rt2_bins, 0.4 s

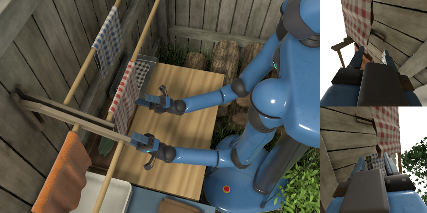R 567 199 324, 57 48 67, -72 -10 69, 56. L 539 381 318, 66 23 72, 72 10 -69, 56. Base. Camera 155 811 1423, 25 -47 -85, -91 -41 -5

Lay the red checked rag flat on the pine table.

0 125 138 137 131 118 127 92 124 137 136 128 117 130 91 128 128 128
